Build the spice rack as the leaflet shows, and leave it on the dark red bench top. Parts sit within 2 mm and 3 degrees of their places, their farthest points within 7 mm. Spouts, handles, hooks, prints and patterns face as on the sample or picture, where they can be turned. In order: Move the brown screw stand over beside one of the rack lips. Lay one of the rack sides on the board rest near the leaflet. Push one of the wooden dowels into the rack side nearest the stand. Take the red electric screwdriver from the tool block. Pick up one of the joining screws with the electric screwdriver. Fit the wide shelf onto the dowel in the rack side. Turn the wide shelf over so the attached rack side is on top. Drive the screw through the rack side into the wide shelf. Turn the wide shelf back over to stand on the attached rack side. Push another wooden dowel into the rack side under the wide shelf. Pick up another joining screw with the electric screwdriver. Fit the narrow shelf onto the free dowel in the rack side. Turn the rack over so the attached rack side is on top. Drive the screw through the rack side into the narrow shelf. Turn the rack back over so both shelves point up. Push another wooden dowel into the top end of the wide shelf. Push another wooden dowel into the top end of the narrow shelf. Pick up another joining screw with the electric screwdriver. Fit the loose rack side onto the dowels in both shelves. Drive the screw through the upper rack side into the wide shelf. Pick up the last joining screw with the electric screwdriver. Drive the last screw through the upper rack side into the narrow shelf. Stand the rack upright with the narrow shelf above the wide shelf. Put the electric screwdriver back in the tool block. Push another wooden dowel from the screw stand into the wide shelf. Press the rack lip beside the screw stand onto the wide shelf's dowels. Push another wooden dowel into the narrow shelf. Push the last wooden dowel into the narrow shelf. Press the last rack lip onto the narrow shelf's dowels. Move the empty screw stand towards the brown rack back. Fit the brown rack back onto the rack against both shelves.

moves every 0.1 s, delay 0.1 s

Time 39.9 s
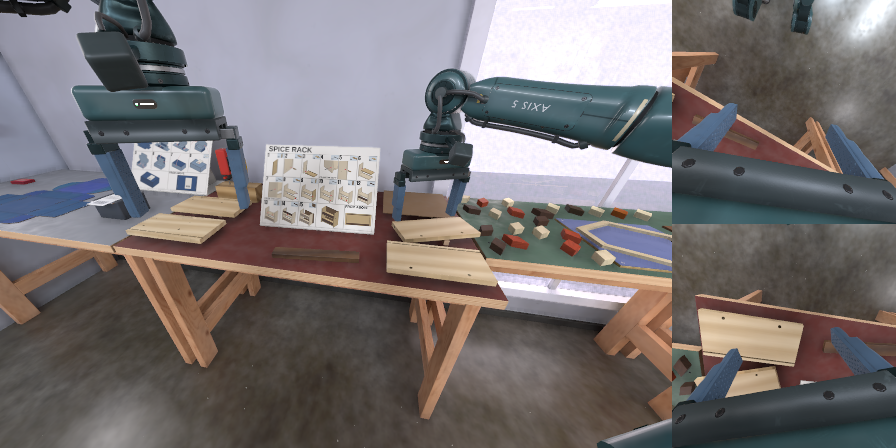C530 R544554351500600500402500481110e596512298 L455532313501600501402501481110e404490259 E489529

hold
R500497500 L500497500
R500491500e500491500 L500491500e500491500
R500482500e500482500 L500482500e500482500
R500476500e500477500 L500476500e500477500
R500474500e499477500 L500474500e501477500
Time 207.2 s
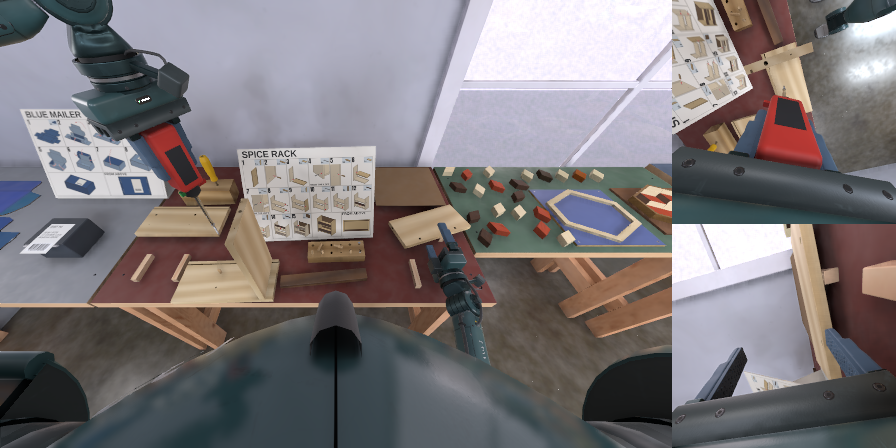C549 R575636356500499600498600501106e554616232 L431559330499600498451498413042e381515276 E500549

Re505500502
hold
R500500500
hold
hold
R500501503
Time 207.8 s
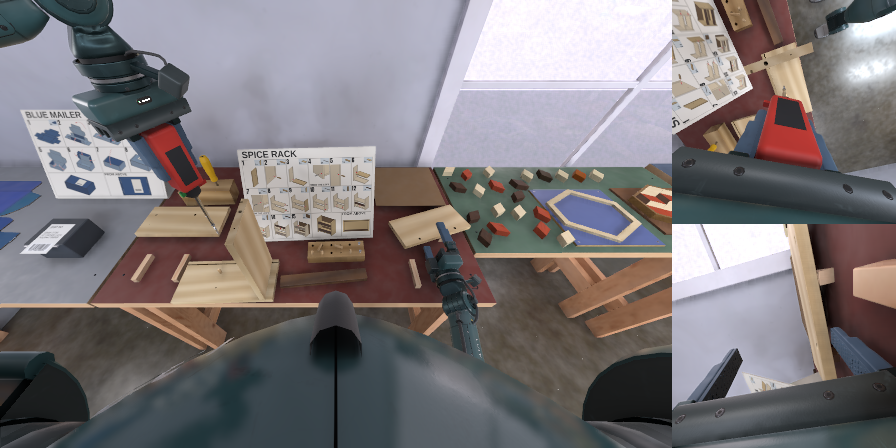C549 R575637357499499600499600501110e555616233 L431559330499600498451498413042e381515276 E500549

R500501506
R500502510
R501503514
R500502518
R500501521500500499500
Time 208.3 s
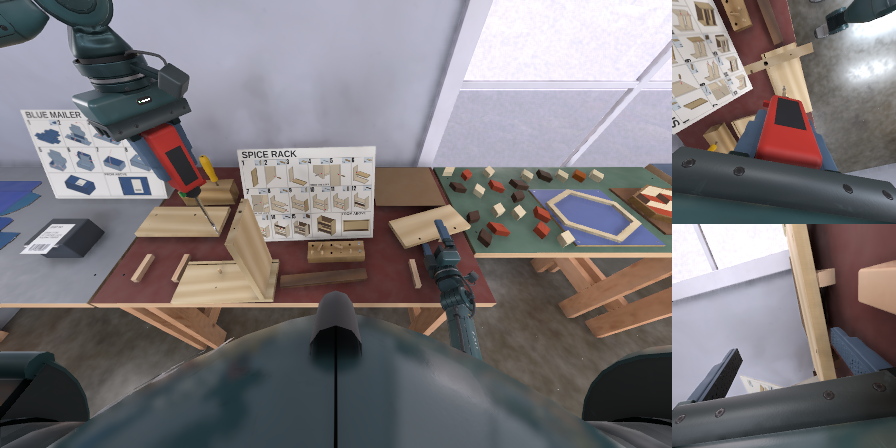C549 R575638362499499600498600501110e555616239 L431559330499600498451498413042e381515276 E500549

R500501523
R500500523
R500500522500497500500
R500500520500493500500
R500500517500489500500
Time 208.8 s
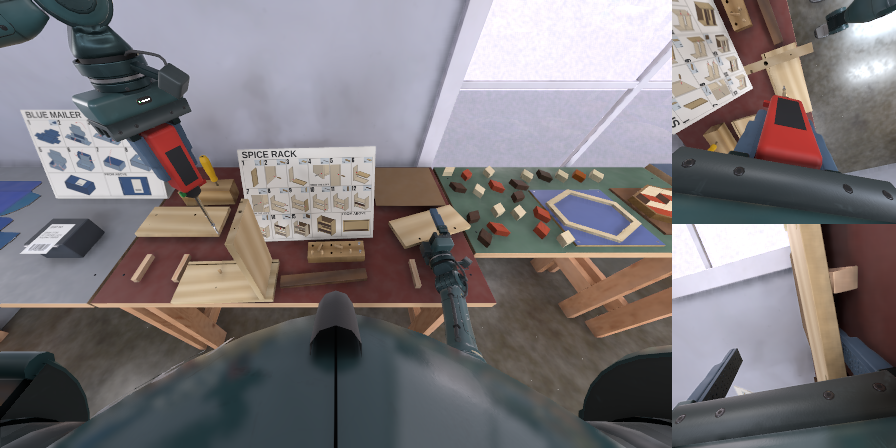C549 R575638374496499600499600501110e559614252 L431559330499600498451498413042e381515276 E500549

R500500514500486500500
R500501510500485500500
R500501507499486500500
R500501504499489500500
R500500502500492500500
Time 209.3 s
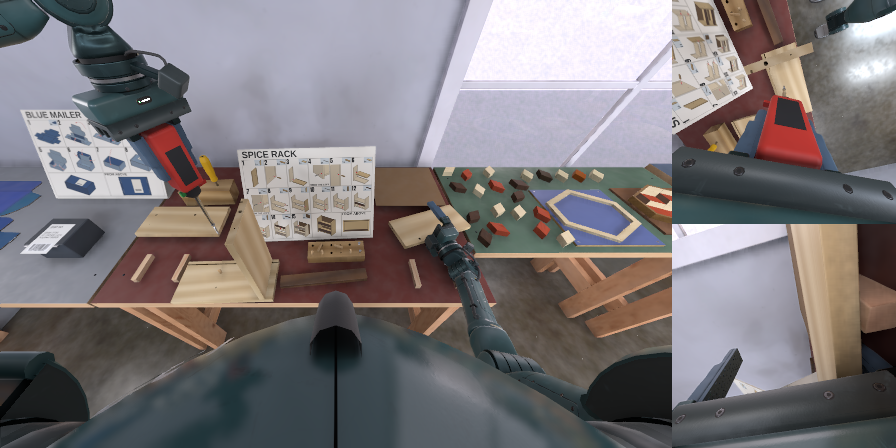C549 R575638380472499596499600501110e572609261 L431559330499600498451498413042e381515276 E500549

hold
hold
R500500500
R500500500500500500460
R500500500500500500460
R500500500500500500460
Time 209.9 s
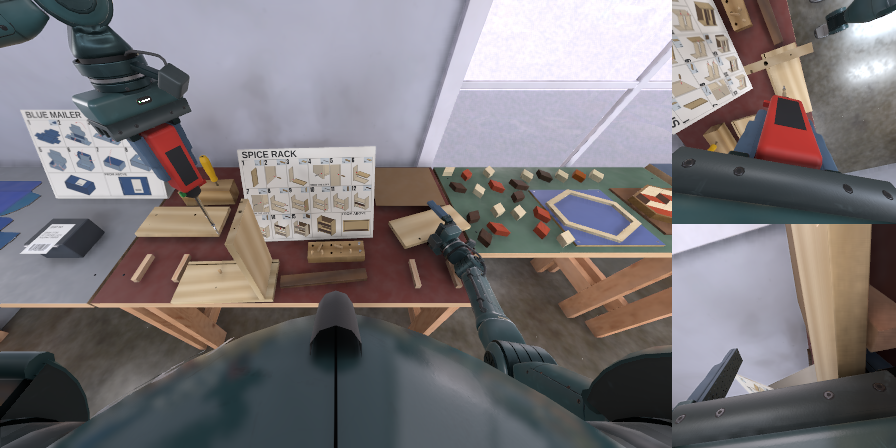C549 R575638381467499594499600501110e574608262 L431559330499600498451498413042e381515276 E500549

R500499500501500500460
R500498500501500500460
R500499500500500500460
R500499500500500500460
R500499500500500500460
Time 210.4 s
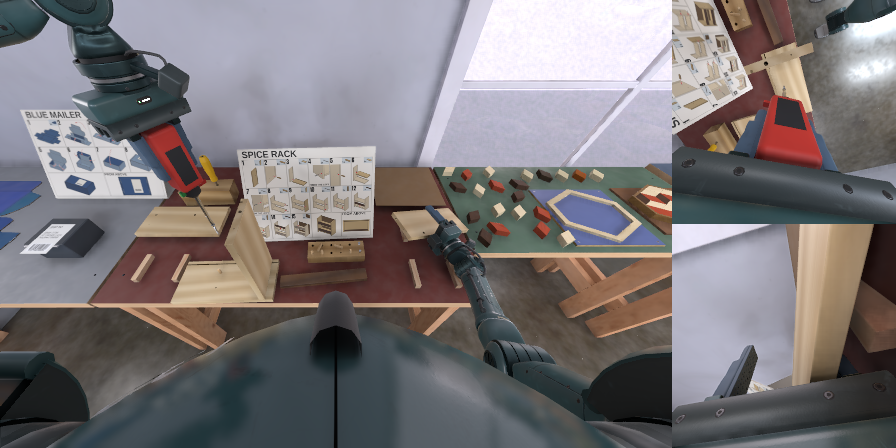C549 R575639380467499594499600501065e574608262 L431559330499600498451498413042e381515276 E500549

R500499500500500500460
R500499500500500500460
R500499500500500500462
hold
hold
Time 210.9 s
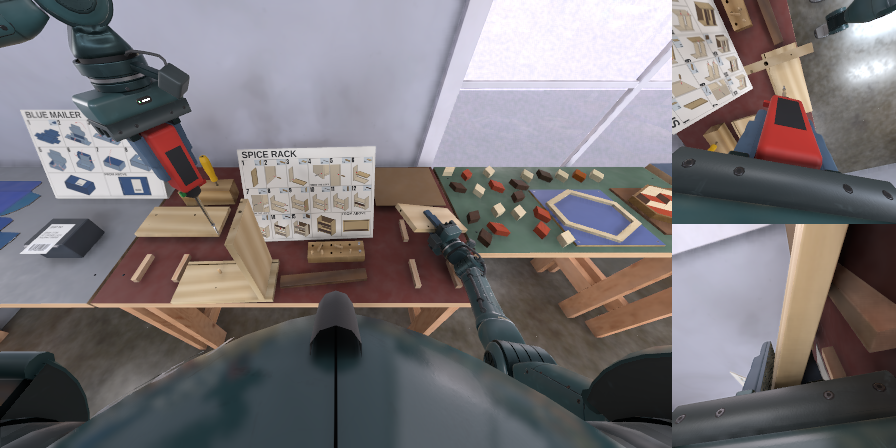C549 R575639380467499594499600501021e574608262 L431559330499600498451498413042e381515276 E500549

hold
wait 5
R500498500
hold
hold
hold
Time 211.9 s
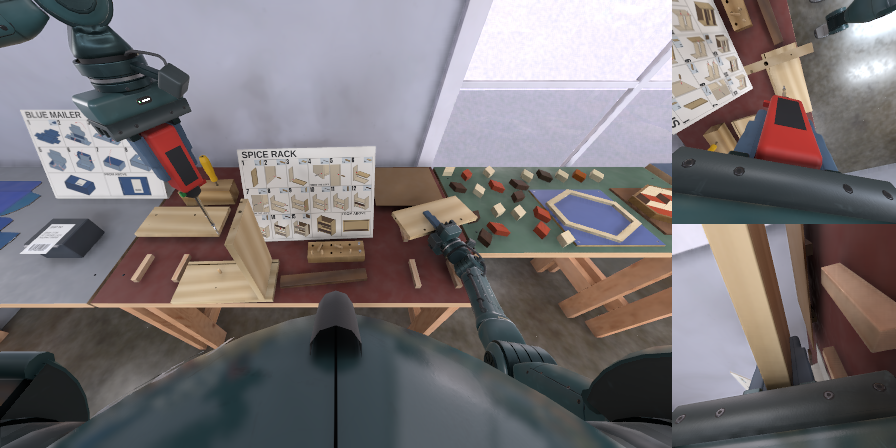C549 R575638381467499594499600501016e574608262 L431559330499600498451498413042e381515276 E500549

R499493493
R497485486
R495475477
R494466470
R493461465
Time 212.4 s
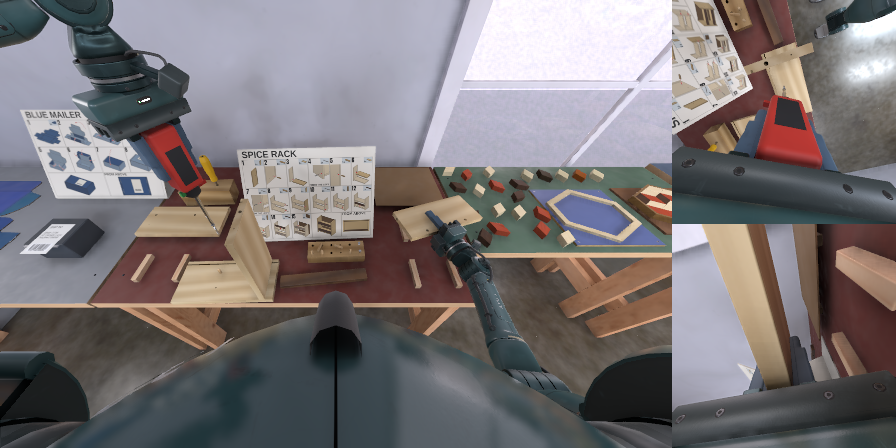C549 R574631373468500595499600500016e576611252 L431559330499600498451498413042e381515276 E500549

R492459464
R492459465
R492462468
R494470475501499500500
R496479483
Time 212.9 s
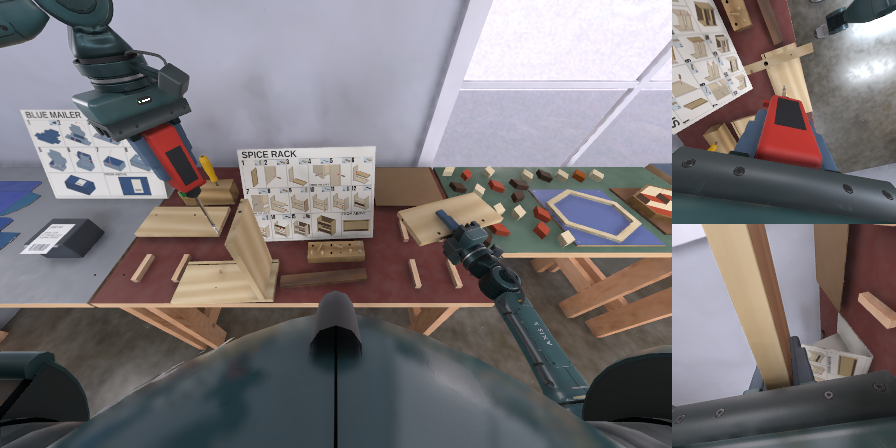C549 R570611355467500595499600500016e592607229 L431559330499600498451498413042e381515276 E500549

R497488492
hold
R500498500
hold
hold
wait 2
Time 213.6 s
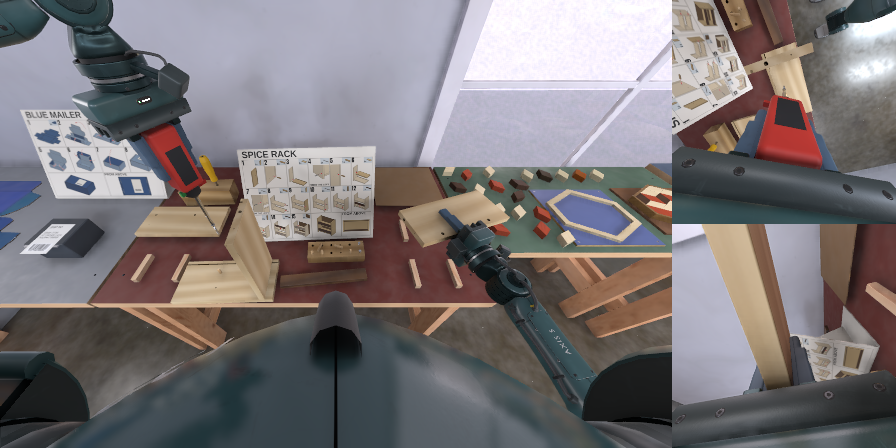C549 R569607352467499594499600500016e597604225 L431559330499600498451498413042e381515276 E500549

R501500500
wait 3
B500501500
B500503499
B499506498
B497509496
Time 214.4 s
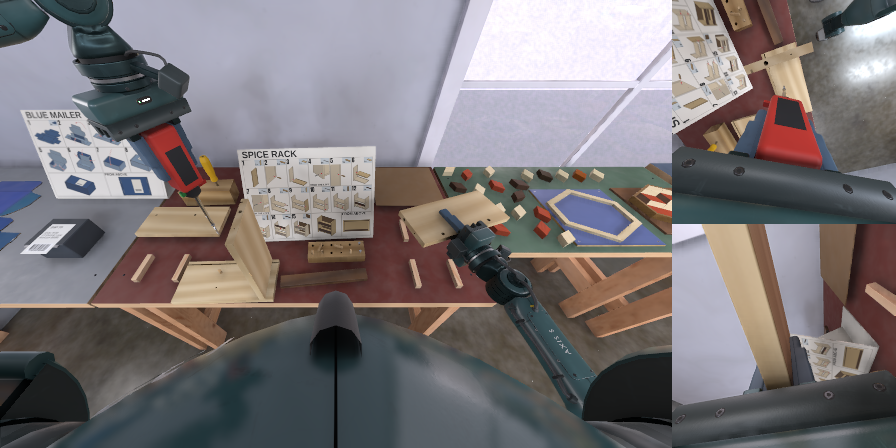C549 R569608352467499594499600500016e597604225 L431559330499600498451498413042e381515276 E500549

B496513495
B496516494
B496519494
B495521493
B494524491
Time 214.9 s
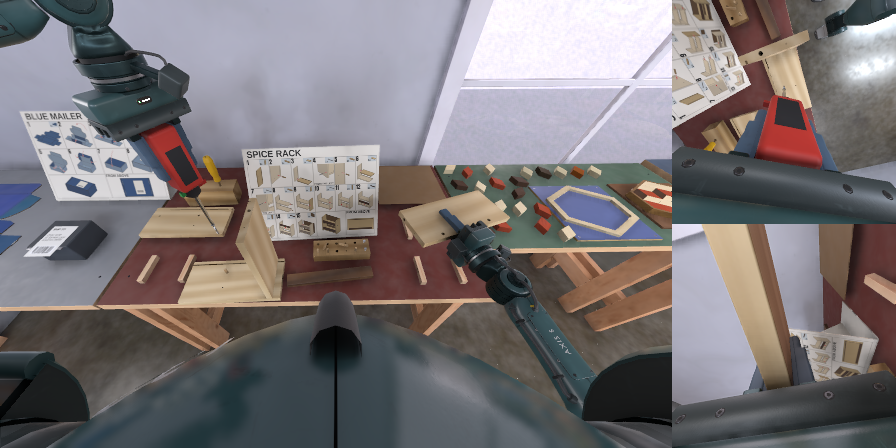C549 R569608352467499594499600500016e596604224 L431559330499600498451498413042e380515276 E500549

B493526490
B493528490
B492531489
B492533488
B492534488
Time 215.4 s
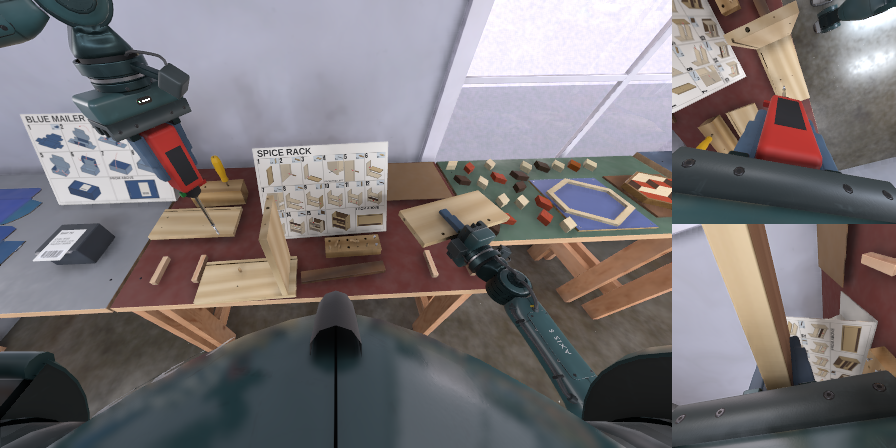C549 R569608352467499594499600500016e597604225 L431559330499600498451498413042e381515276 E500549

B491536487
B490538486
B490539486
B491539486
B491539486
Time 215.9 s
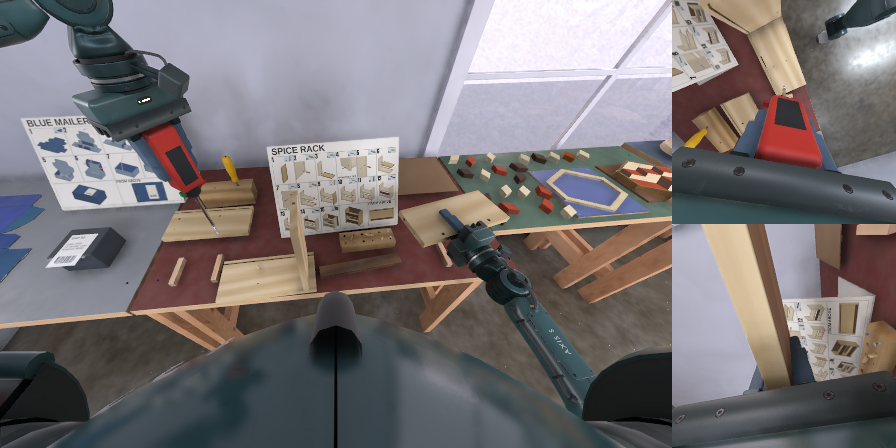C549 R569607352467499594499600500016e597604225 L431559330499600498451498413042e381515276 E500549

B490539486
B490540486
B490540485
B491538486
B491538486
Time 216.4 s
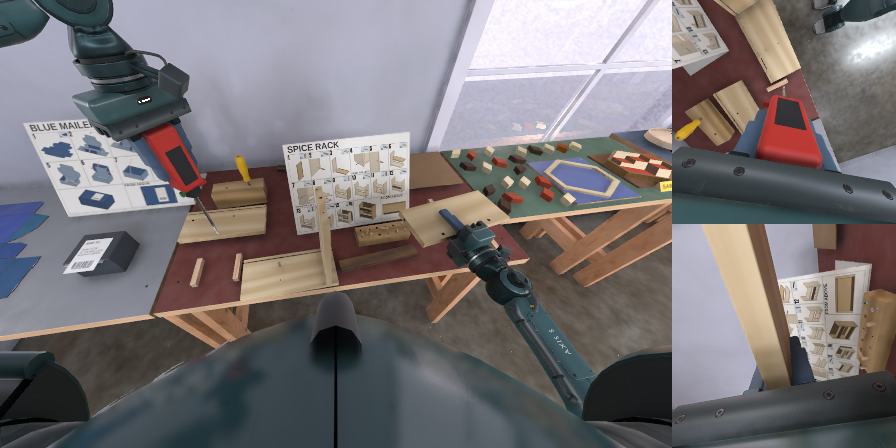C549 R569607352467499594499600500016e595604224 L431559330500600498451498413042e379515276 E500549

B491537487
B491536487
B491534488
B492532488
B493530489
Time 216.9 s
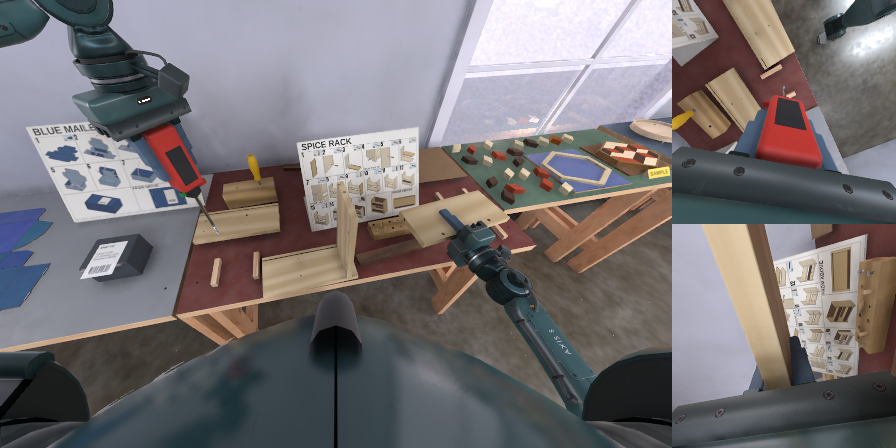C549 R569607352467499594499600500016e596604224 L431559330500600498451498413042e380515276 E500549

B493528490
B493525491
B494523491
B495520492
B496518494
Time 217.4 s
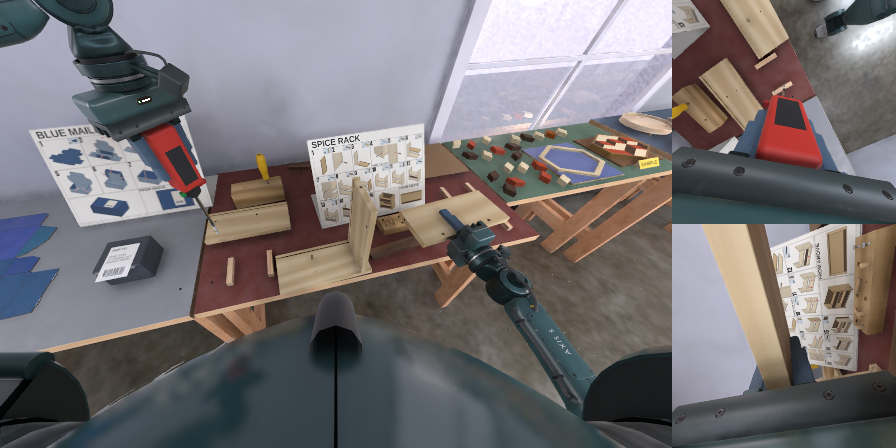C549 R569607352467499594499600500016e597604225 L431559330499600498451498413042e381515276 E500549

B496515495
B497512496
B498508497
B499505498
hold
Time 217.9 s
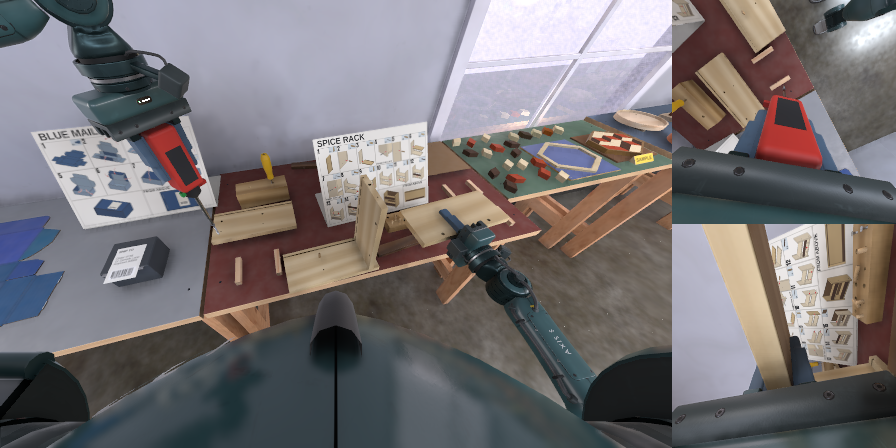C549 R569607352467499594499600500016e597604225 L431559330500600498451498413042e381515276 E500549

hold
hold
R496491499
R491480499
R485466499
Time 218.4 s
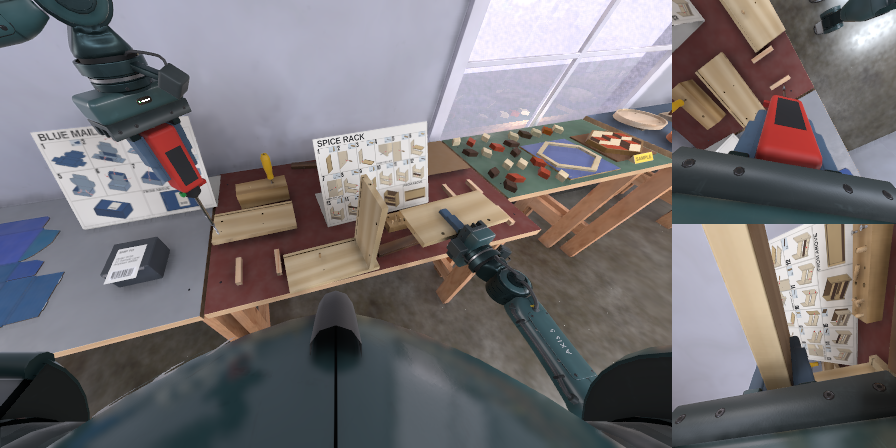C549 R569606352467499594499600500016e598603225 L431559330499600498451498413042e381515276 E500549

R481455498
R479451497
R479451497
R477454497501499498500
R473461495502499495500
